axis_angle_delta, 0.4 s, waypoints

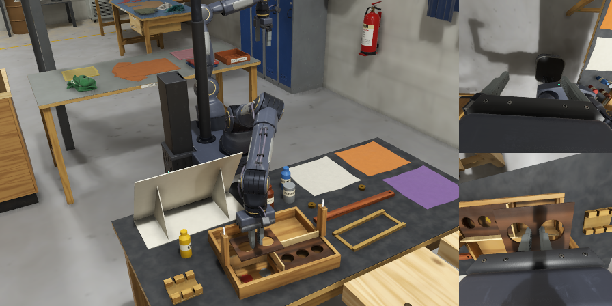R -147 -740 151, 0 0 -100, -100 4 0, 15. L 407 272 483, 0 0 -100, 0 -100 0, 110. Base. Camera -620 -1711 1060, 33 81 -48, 91 -40 -4

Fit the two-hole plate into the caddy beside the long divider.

right position: -0.3 0.1 -5.2; rotation: -0.56 0.83 -0.02 0.3; gripper: 0.9
left position: 0.0 0.0 0.0
base: 0.0 0.0 0.0
